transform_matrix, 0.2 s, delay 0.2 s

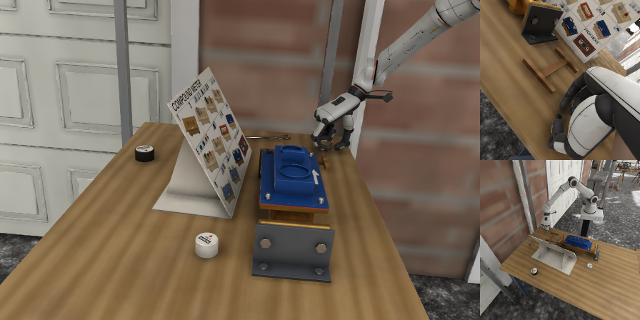R 455 -503 5, -1 1 -100, 99 16 0, 12, tips 24 43 155, 25 91 157, 9 61 106, -14 57 94, -30 55 84. Base. Camera 942 736 516, -13 -91 -40, -99 12 6
matrix: -0.164 0.986 -0.006 0.455 0.986 0.164 0.006 -0.503 0.007 -0.005 -1.000 0.005; gripper: 0.012; thumb: 0.024 0.043 0.155; index: 0.025 0.091 0.157; middle: 0.009 0.061 0.106; ring: -0.014 0.057 0.094; little: -0.030 0.055 0.084
base: 0.000 0.000 0.000

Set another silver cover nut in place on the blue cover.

matrix: -0.164 0.986 -0.006 0.455 0.986 0.164 0.005 -0.503 0.005 -0.005 -1.000 -0.003; thumb: 0.024 0.042 0.155; index: 0.024 0.090 0.157
base: 0.000 0.000 -0.001
